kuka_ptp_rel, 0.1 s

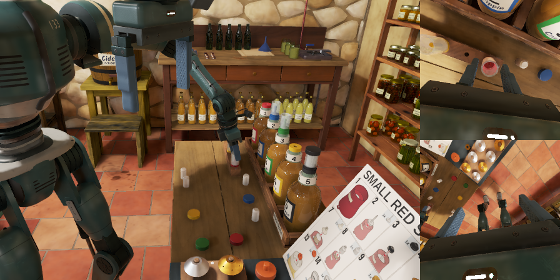R joints 117 13 -97 61 -66 102 -130, 526 -69 508, 0 0 -100, 0 -100 0, 110. L joints 34 79 -68 92 60 -51 69, 385 525 79, 19 19 -96, 70 -72 -1, 45. Torso joints 450. Base. Camera 813 -419 655, -44 77 -45, 86 51 3

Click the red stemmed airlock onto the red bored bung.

R: PTP_REL {A1 -0.02, A2 -0.01, A3 -0.01, A4 -0.05, A5 -0.01, A6 0.00, A7 -0.04}
L: PTP_REL {A1 -0.01, A2 -0.14, A3 0.01, A4 -0.12, A5 -0.06, A6 -0.02, A7 0.01}
